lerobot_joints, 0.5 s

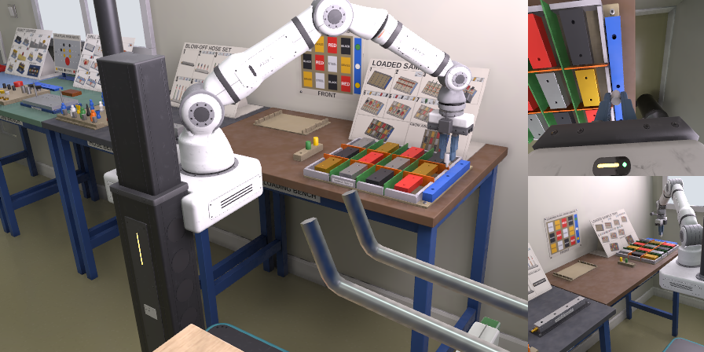R joints 48 53 72 0 55 -47, 503 -499 95, 0 0 -100, -3 -100 0, 17. Torso joints 555. Base. Camera -914 -978 673, 71 58 -40, 61 -79 -6
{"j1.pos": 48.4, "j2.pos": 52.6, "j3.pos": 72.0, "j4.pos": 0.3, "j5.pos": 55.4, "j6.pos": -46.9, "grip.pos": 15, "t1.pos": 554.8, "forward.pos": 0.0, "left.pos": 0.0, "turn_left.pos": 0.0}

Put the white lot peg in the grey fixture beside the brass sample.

{"j1.pos": 48.7, "j2.pos": 54.2, "j3.pos": 71.2, "j4.pos": 0.2, "j5.pos": 54.3, "j6.pos": -47.1, "grip.pos": 0, "t1.pos": 554.9, "forward.pos": 0.0, "left.pos": 0.0, "turn_left.pos": 0.0}
